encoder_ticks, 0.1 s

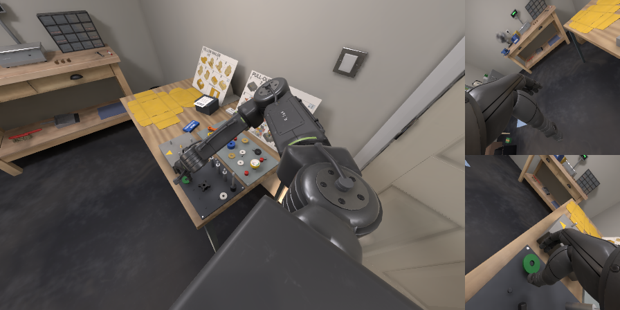R joints 90 51 -123 115 31 -54 93, 500 -199 43, 0 0 -100, 100 0 0, 53, tips 13 7 105, 20 72 105, 5 72 105, -9 34 56, -18 33 50. L joints 136 54 -119 118 84 -68 64, 501 202 342, 0 0 -100, -100 0 0, 81, tips 13 10 103, 18 -89 104, 3 -90 105, -11 -90 102, -24 -88 86. Torso joints 733. Base. Head -48 49. Camera 106 -58 593, 44 -49 -75, -74 -67 0
3073,2629,651,3359,2401,1432,3102,53,13,7,105,20,72,105,5,72,105,-9,34,56,-18,33,50,3600,2662,688,3392,3008,1273,2776,81,13,10,103,18,-89,104,3,-90,105,-11,-90,102,-24,-88,86,733,0,0,2048,1502,2600

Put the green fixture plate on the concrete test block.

3037,2616,653,3333,2370,1444,3120,45,13,12,105,20,67,105,5,67,105,-9,34,55,-18,33,50,3600,2661,688,3392,3008,1273,2776,81,13,10,103,18,-89,104,3,-90,105,-11,-90,102,-24,-88,86,733,0,0,2048,1502,2600
